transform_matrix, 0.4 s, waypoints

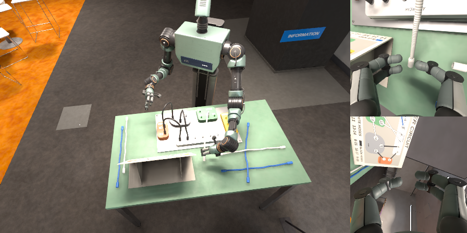R 533 -162 284, 90 44 -1, -17 36 92, 23, tips 0 -20 129, 12 19 131, -12 20 131. L 573 265 63, 0 -50 -86, -59 70 -41, 23, tips 0 21 129, 12 -19 130, -12 -19 130. Base. Camera 1161 375 1188, -54 -30 -78, -44 90 -4
right matrix: -0.408 -0.166 0.898 0.533 0.822 0.361 0.441 -0.162 -0.397 0.918 -0.011 0.284; gripper: 0.023; thumb: 0.000 -0.020 0.129; index: 0.012 0.019 0.131; middle: -0.012 0.020 0.131
left matrix: -0.805 -0.593 -0.001 0.573 -0.511 0.696 -0.504 0.265 0.300 -0.405 -0.864 0.063; gripper: 0.023; thumb: 0.000 0.021 0.129; index: 0.012 -0.019 0.130; middle: -0.012 -0.019 0.130
base: 0.000 0.000 0.000

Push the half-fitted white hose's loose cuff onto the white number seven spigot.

right matrix: -0.409 -0.167 0.897 0.533 0.821 0.361 0.442 -0.161 -0.398 0.917 -0.010 0.284
left matrix: -0.827 -0.562 -0.015 0.586 -0.502 0.750 -0.431 0.263 0.253 -0.349 -0.902 0.056; index: 0.012 -0.020 0.130
